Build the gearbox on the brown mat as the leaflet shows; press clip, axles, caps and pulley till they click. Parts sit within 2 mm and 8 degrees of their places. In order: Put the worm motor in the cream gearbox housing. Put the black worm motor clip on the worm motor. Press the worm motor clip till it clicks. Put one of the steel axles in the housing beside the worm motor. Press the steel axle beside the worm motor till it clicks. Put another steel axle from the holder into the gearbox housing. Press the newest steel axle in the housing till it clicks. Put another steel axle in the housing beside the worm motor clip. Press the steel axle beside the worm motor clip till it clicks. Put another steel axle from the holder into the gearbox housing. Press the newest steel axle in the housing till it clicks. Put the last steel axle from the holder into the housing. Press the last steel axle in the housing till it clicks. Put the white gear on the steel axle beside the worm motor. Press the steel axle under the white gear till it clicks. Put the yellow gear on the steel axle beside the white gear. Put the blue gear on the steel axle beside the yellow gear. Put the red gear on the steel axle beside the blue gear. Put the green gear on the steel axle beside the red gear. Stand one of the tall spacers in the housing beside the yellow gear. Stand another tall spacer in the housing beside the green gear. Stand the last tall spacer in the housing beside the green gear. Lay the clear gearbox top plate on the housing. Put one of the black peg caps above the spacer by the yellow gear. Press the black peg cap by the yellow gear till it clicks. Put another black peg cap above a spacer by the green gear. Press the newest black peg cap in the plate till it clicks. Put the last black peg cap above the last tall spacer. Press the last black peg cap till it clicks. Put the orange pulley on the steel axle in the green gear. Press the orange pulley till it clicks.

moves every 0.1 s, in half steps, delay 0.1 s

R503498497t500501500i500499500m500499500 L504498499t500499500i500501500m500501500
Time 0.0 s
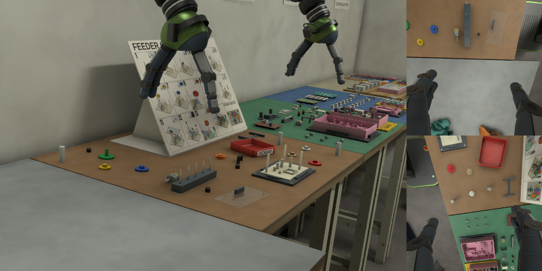C514 R580545621500600501417500556126t500425646i512574647m488574647e626459575 L494545494500600500583500444126t500575645i512426647m488426647e553459468

R501502496499496504500t500509500i500491500m500491500 L504502501502504500500t500491500i500509500m500509500
R496506493500492508500t500507502i500496501m500496501 L506506508507508504500t500493502i500504501m500504501
R492516484499482514500t500519505i500486504m500486504 L513516516514518503500t500481505i500515504m500515504
R486526472497472520500t500503499i500497499m500497499 L521526522521530505500t500497499i500504499m500504499
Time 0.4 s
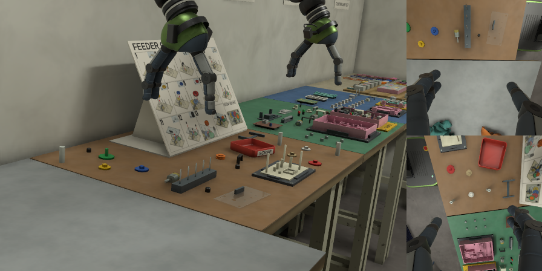C514 R579546620498600500416498554119t500432647i512568647m488568647e626460575 L494546495499600502581502442119t500568647i512432647m488432647e554459468

R483534459495458528500t500499498i500499499m500499499 L532534531528542505500t500501498i500502499m500502499
R480542448493446535500t500495496i500502497m500502497 L542542537533554506500t500505497i500498498m500498498
R482542438494436540500t500502500i500499500m500499500 L551542542537564509500t500496500i500503500m500503500
R486542431496430540500t500521502i500484502m500484502 L560540540538570512500t500478502i500516502m500516502
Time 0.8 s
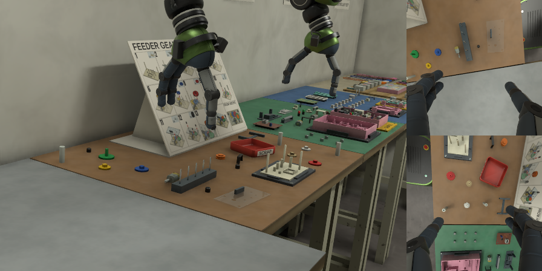C514 R576552614482598494406485532112t500435646i512564647m488564647e631466569 L499552501499598518564515425112t500565646i512436647m488436647e561467466

R496536427499424539500t500501500i500500499m500500499 L568536533536576511500t500495501i500503501m500503501
R502530424499422537500t500508501i500493501m500493501 L574530527534578513500t500506499i500496499m500496499
R511524422502420533500t500489498i500507498m500507498 L576524519532580514500t500512498
R519520422505420530500 L580520510527580515500
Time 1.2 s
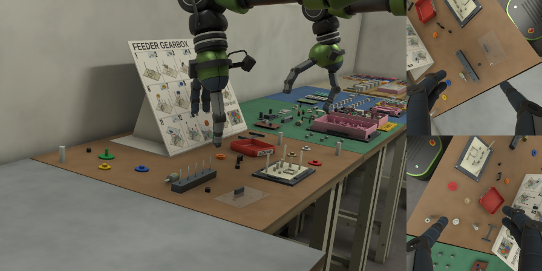C514 R574558601466592481407464491096t500444647i512557648m488557648e641477559 L510558507505592538525535410102t500560647i512441648m488441648e574476461

R530516423507418529500 L582516502523582516500
R538512423508418525500 L586512495518582517500
R545506427511418521500 L584506486516582518500
R552502431514418520500 L583502480514582520500
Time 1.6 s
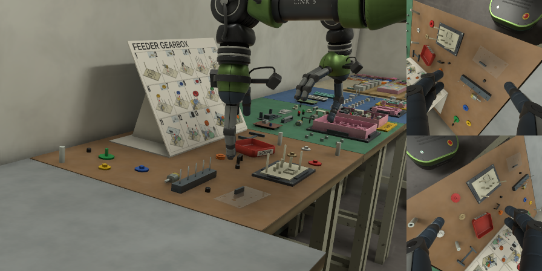C514 R578561588464588468429452449109t500436646i512562646m488562646e652484548 L524561508517588544479547414109t500564646i512437647m488437647e589484454

R559498436518418517500 L581498471509582521500
R563496439521418516500 L579494464506582524500
R567492447524418512500 L575490457502582525500
R569486453525418508500 L571486454500582527500
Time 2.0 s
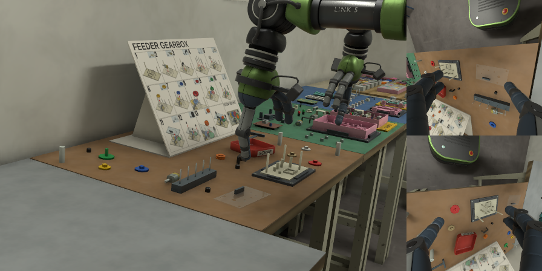C514 R588560577473588462466454418109t500436646i512562646m488562646e666488537 L538560503526589539436546438109t500564646i512437647m488437647e603488446

R572482460529420507500 L564482448497582530500
R574476467532420506500 L559476447494580532500
R575470473534422502500 L551470443490578533500
R573462479537422501500 L546462441487576534500
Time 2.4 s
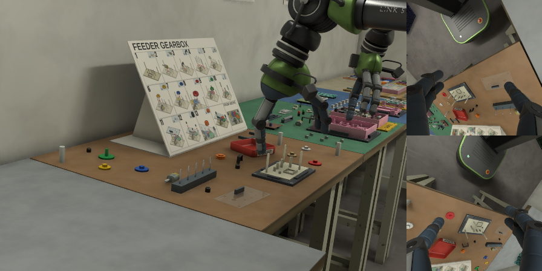C514 R600557571487594468510469406109t500436646i512562646m488562646e680489527 L548557494525594524408531475110t500564646i512437647m488437647e618489436

R569458486539428499500 L537458441485572535500
R564454493540432498500 L531454444485568535500
R552456499536444497500 L522456452486558532500
R541462500528456497500 L514462462487544526500
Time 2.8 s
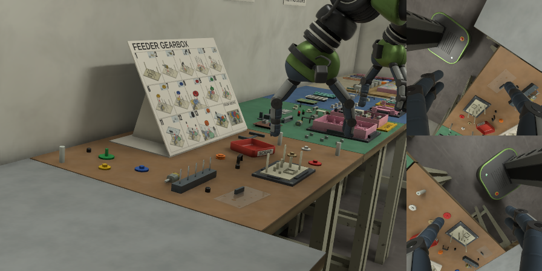C514 R612550569497599487549490413109t500436646i512562646m488562646e694487519 L554550484512599507401511513110t500564646i512437647m488437647e631487425

R529470501521468497500 L509470473491532520500
R520478503515478500500 L504478483492522515500
R510486502 L503486488
R506494500504494499500 L501494494497506503500
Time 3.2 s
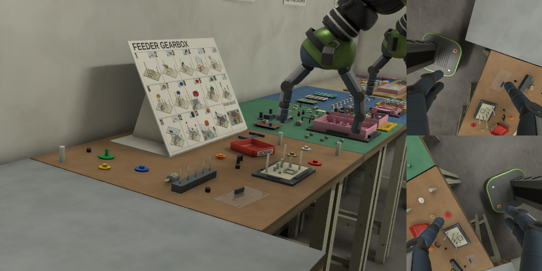C514 R617545570500600499564499423109t500436646i512562646m488562646e702485515 L555545480501600501405501532110t500564646i512437647m488437647e638485419

hold
hold
hold
B501500500
B508497501
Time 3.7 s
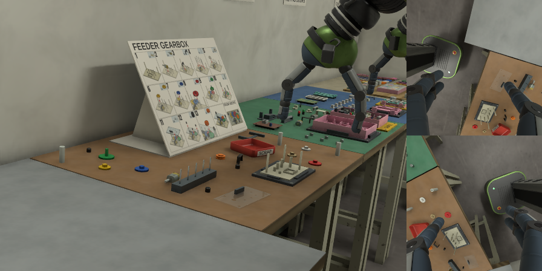C514 R617545570500600500565500424109t500436646i512562646m488562646e703485514 L555545479500600500406500533110t500564646i512437647m488437647e638485419

B519493504
B533488507
B544484509
B553481510
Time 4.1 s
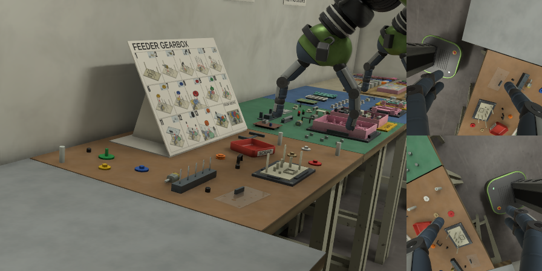C514 R613544574500600501566501425109t500436646i512562646m488562646e699485520 L552545482500600500405499532110t500564646i512437647m488437647e635485424

L496502509 B558479510
B558479511
B555480511
B548482510
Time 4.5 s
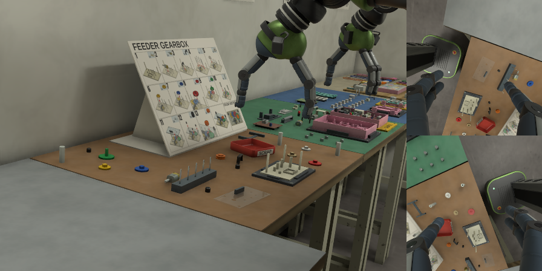C514 R594545594500600500568500427109t500436646i512562646m488562646e683485541 L536545501500600500404500529110t500564646i512437647m488437647e621485443

R506496493 B540486507
B528490505
B515495503
hold
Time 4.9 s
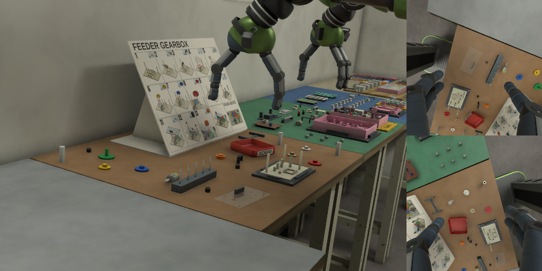C514 R580545607500600500570499429109t500436646i512562646m488562646e671484556 L524545513500600499404500527110t500564646i512437647m488437647e612485457

hold
hold
hold
hold
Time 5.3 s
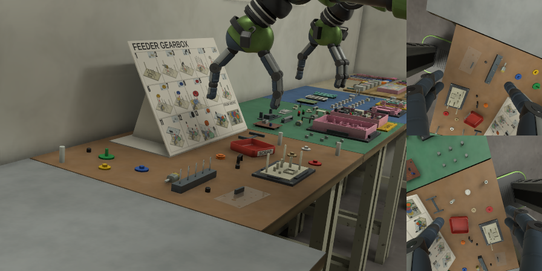C514 R581545607500600500570500429109t500436646i512562646m488562646e670484557 L525545512500600500404500527110t500564646i512437647m488437647e611484457

hold
hold
hold
hold
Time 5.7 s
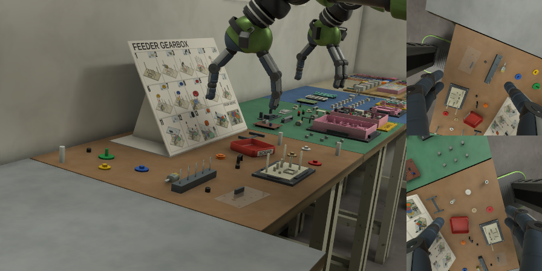C514 R580545608500600500570500429109t500436646i512562646m488562646e669485557 L524545513500600500404500527110t500564646i512437647m488437647e611485458

hold
L496502501t500492500i500508500m500508500
L486508507t500489500i500511500m500511500
L476516515500502500500t500489500i500511500m500511500
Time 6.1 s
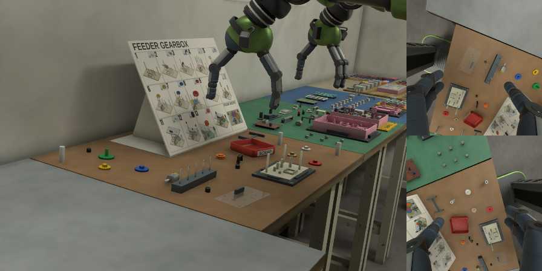C514 R580545607500600500570500429109t500436646i512562646m488562646e669485557 L524545513500600500404500527107t500562646i512439647m488439647e611485458

L468522519t500490500i500511500m500511500
L464526520500504500500t500489500i500511500m500511500
L462528521t500489500i500511500m500511500
L462530521t500489500i500511500m500511500
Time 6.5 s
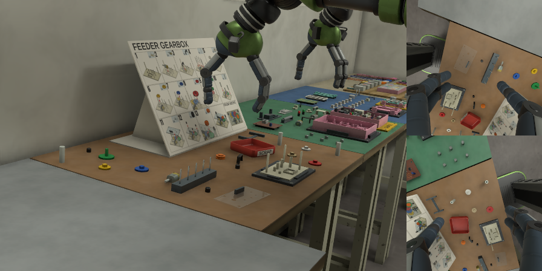C514 R580545608500600500570500429109t500436646i512562646m488562646e669485557 L519548516500600500404500528079t500549646i512453647m488453647e606486461

L462532521500502500500t500489500i500512500m500512500
L462532521500504500500t500488500i500512500m500512500
L462534519t500488500i500512500m500512500
L464536520501504502500t500487500i500512500m500512500
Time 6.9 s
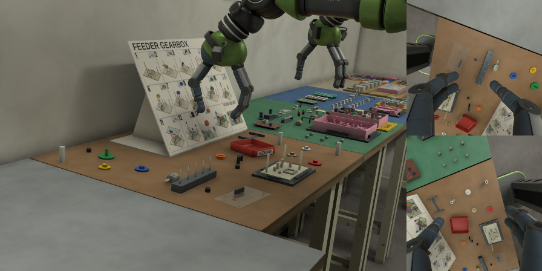C514 R580545608500600500570500429109t500436646i512562646m488562646e669485557 L512554519501600500404501529052t500535646i512466647m488466647e600488466

L464536520t500489497i500508498m500508498
L464536520t500496500i500503500m500503500
L467536518500502500500t500491497i500506498m500506498
L467538518500504500500t500482493i500514496m500514496
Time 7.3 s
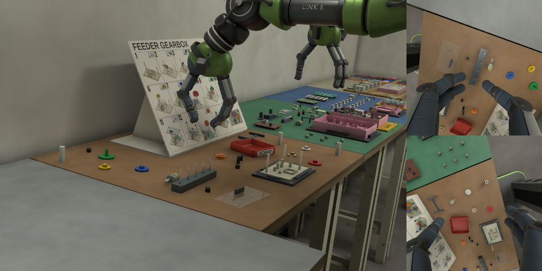C514 R580545608500600500570500429109t500436646i512562646m488562646e669485557 L506560523500600500405500531028t500522645i512477646m488477646e594489471

L467538518t500497500i500502500m500502500
L467540517500504500500t500507503i500497502m500497502
L467538517
L469540517502504500500t500507502
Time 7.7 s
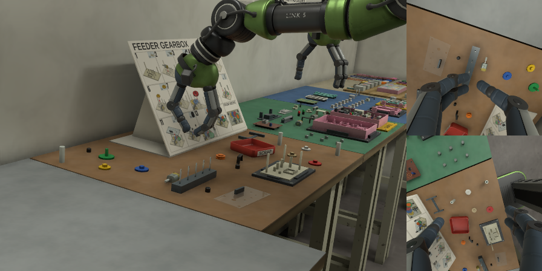C514 R580545608500600500570500429109t500436646i512562646m488562646e669485557 L500567526500600500406500533017t500516644i512482645m488482645e587489475

L469540517i500499500m500499500
L469542517
L469540515500502502500
L474538514
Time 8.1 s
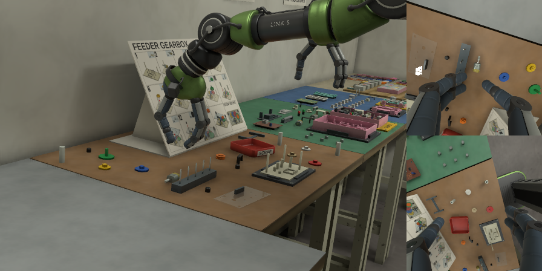C514 R580545608500600500570500429109t500436646i512562646m488562646e669485557 L494574529500600500406500535027t500523646i512479647m488479647e580489480

L479532511500504500500
L485524511
L490518506
L495510503
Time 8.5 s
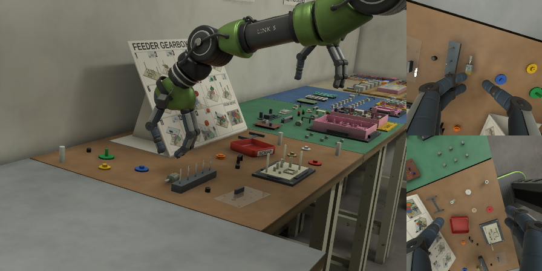C514 R580545608500600500570500429109t500436646i512562646m488562646e669485557 L490580531500600500407500536027t500523646i512479647m488479647e573488483

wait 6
L502498499
hold
hold
hold
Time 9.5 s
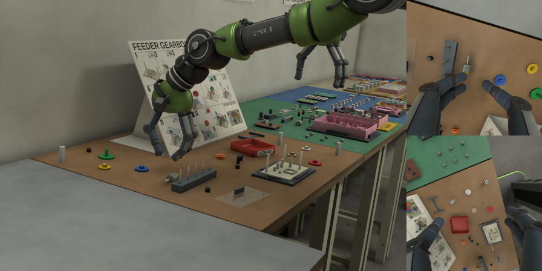C514 R580545608500600500570500429109t500436646i512562646m488562646e669485557 L489581532500600500407500536027t500523646i512479647m488479647e572488484

L504514501
L506530501
L506538501
L504536501
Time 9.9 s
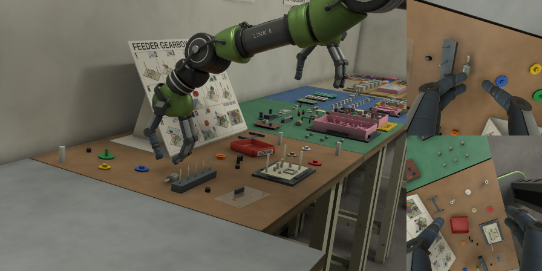C514 R580545608500600500570500429109t500436646i512562646m488562646e669485557 L490584532500600500407500536027t500523646i512479647m488479647e571488485

L502528500
L500520500
hold
L502506500
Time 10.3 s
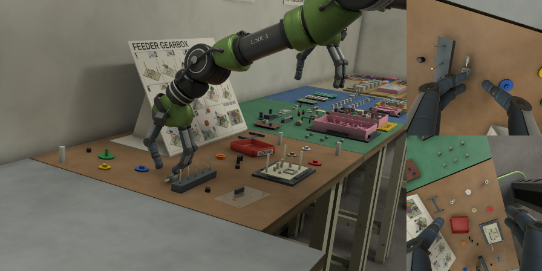C514 R580545608500600500570500429109t500436646i512562646m488562646e669485557 L490589532500600500407500536027t500523646i512479646m488479647e568487487

L502504507
L500502516
L501502523i500499501
L500502527
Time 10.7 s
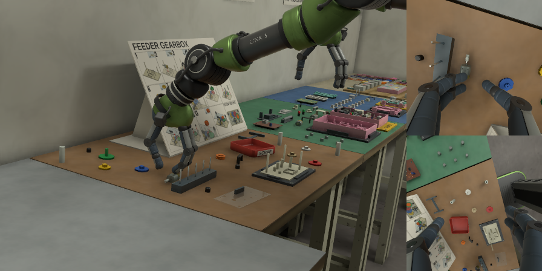C514 R580545608500600500570500429109t500436646i512562646m488562646e669485557 L490589534500600500407500536027t500523646i512479646m488479647e567486488

L501502527
L501502527i500498502
L502502525
L502500523i500496502
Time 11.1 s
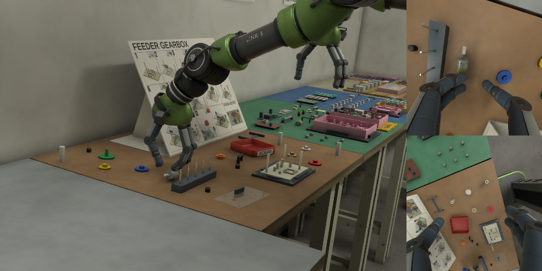C514 R580545608500600500570500429109t500436646i512562646m488562646e669485557 L489589539500600500407500536026t500523646i512480646m488479647e565486490

L501498519
L499494512i500500499
L501486504
L502480499
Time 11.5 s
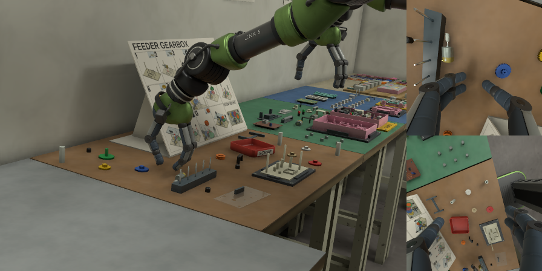C514 R580545608500600500570500429109t500436646i512562646m488562646e669485557 L489589542500600500407500536027t500523646i512478647m488479647e563485493

L508478485500502500500
L511480474500504502500
L517484463500506500500
L518486461500506500500
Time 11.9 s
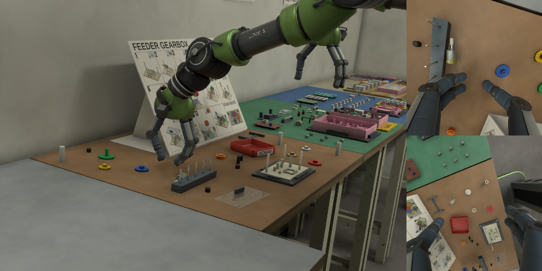C514 R580545608500600500570500429109t500436646i512562646m488562646e669485557 L490586539500600500407500538027t500523646i512478647m488479647e567486490

L513492472500506500500
hold
L501498496
hold
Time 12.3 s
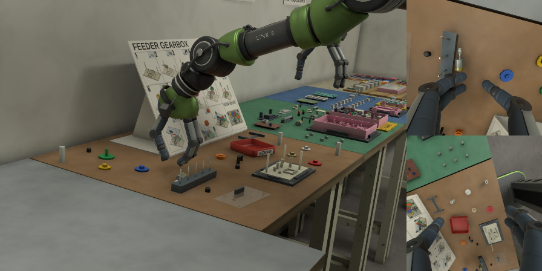C514 R580545608500600500570500429109t500436646i512562646m488562646e669485557 L492585535500600500409500540027t500523646i512478647m488479647e571488486

hold
L502498499
L503490497t500508500i500492500m500491500
L505474497t500516500i500484500m500483500
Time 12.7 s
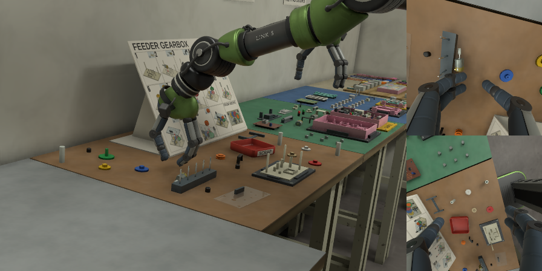C514 R580545608500600500570500429109t500436646i512562646m488562646e669485557 L492585535500600500409500540028t500523646i512478647m488479647e571488485

L513454491499498498500
L526438480498494493500
L544440464496492491500
L564458448497492489500
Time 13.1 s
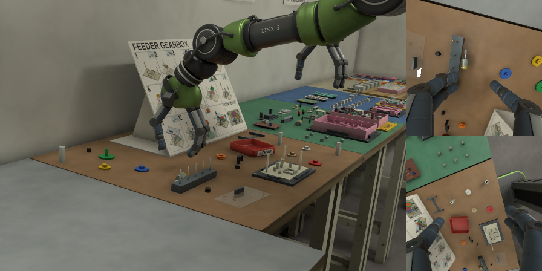C514 R580545608500600500570500429109t500436646i512562646m488562646e669485557 L495577533502600499408502539058t500538646i512463647m488463647e575488483

L572486444495492488500t500501500
L569512447497492489500
L551528461496494491500
L531534475498496493500
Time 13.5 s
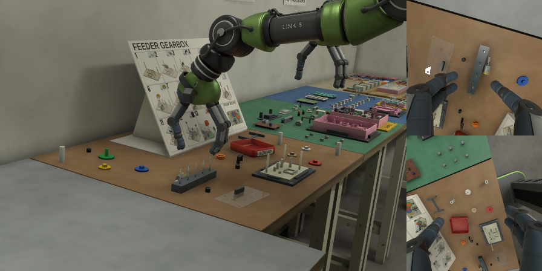C514 R580545608500600500570500429109t500436646i512562646m488562646e669485557 L506575524508600497406509534059t500539646i512463647m488462647e585489476

L516528485497496495500
L508516494
hold
hold
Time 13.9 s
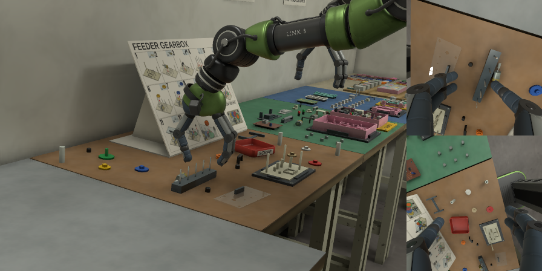C514 R580545608500600500570500429109t500436646i512562646m488562646e669485557 L509580522511599496406512532059t500539646i512463647m488462647e587489475

hold
L502512499
L505526497
L505536497
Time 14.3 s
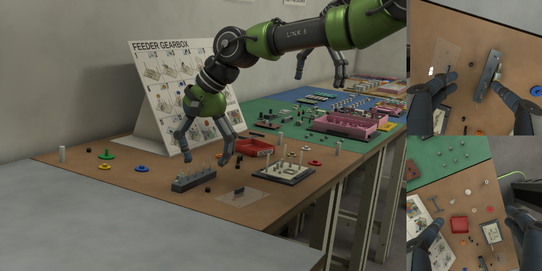C514 R580545608500600500570500429109t500436646i512562646m488562646e669485557 L509581522511599496406512532059t500539646i512463647m488462647e587489475

L505534497
L502526499
L502518500
L500510500
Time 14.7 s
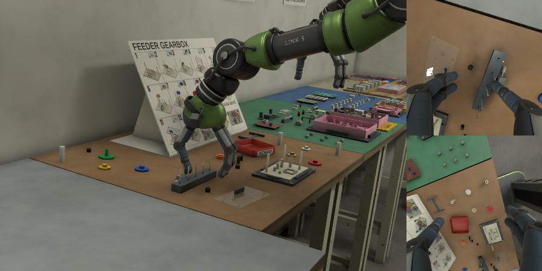C514 R580545608500600500570500429109t500436646i512562646m488562646e669485557 L510586522511599496406512532059t500539646i512463647m488462647e585489476

hold
L498500500
L496500501
L493498502
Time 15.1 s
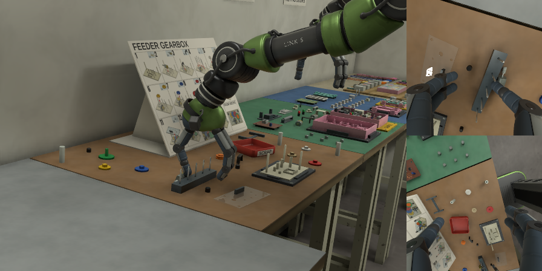C514 R580545608500600500570500429109t500436646i512562646m488562646e669485557 L509587522511599496406512532059t500539646i512463647m488462647e584489477

L493498504
L491496504
L488496505
L488496505
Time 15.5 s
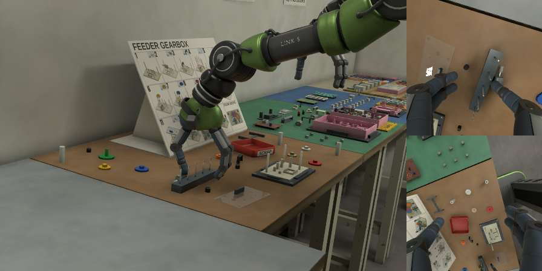C514 R580545608500600500570500429109t500436646i512562646m488562646e669485557 L508587523511599496406512532059t500539646i512463647m488462647e583489478

L488496505
L488498505
L488496505
L491494504
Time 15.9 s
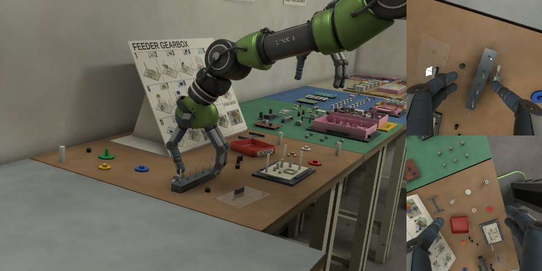C514 R580545608500600500570500429109t500436646i512562646m488562646e669485557 L505587524511599496406512532059t500539646i512463647m488462647e581489479

L493490502
L500484500
L502480499
L505484497
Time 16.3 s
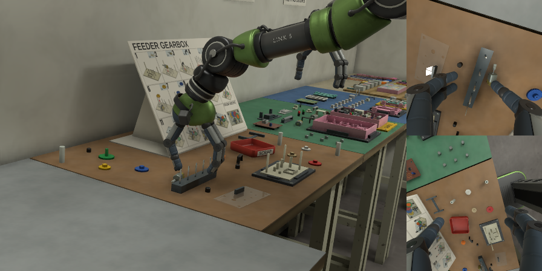C514 R580545608500600500570500429109t500436646i512562646m488562646e669485557 L504585524511599496406512532059t500539646i512463647m488462647e580489479

hold
hold
hold
L509502496
L518504492
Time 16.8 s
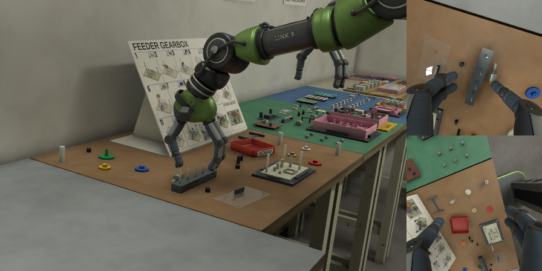C514 R580545608500600500570500429109t500436646i512562646m488562646e669485557 L504583524511599496406512532059t500539646i512463647m488462647e581489479

L523508489
L523512489
L516518494
L509520496
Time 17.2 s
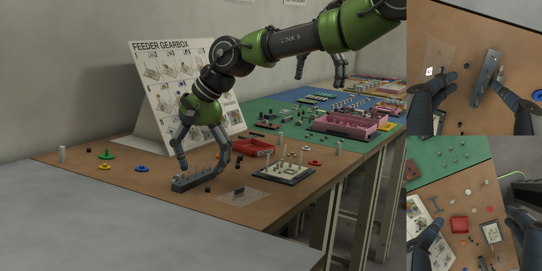C514 R580545608500600500570500429109t500436646i512562646m488562646e669485557 L508585522511599496406512532059t500539646i512463647m488462647e583489477

L502516499
L498510501
L493506502
L491504504
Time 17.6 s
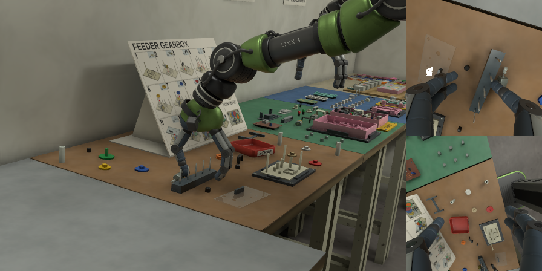C514 R580545608500600500570500429109t500436646i512562646m488562646e669485557 L508588522511599496406512532059t500539646i512463647m488462647e583489478

L489500503
L491500504
L491500504
L491500504
